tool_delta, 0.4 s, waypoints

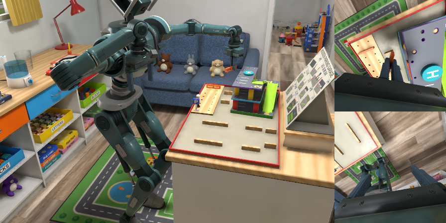R -116 453 1127, -1 100 0, -57 -1 -82, 110. L 370 622 1754, 1 100 -1, 60 -1 -80, 7. Base. Camera 800, -1 46 89, 100 3 0

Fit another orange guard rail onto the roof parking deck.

R500500500 L501564459501500443493 B500500500
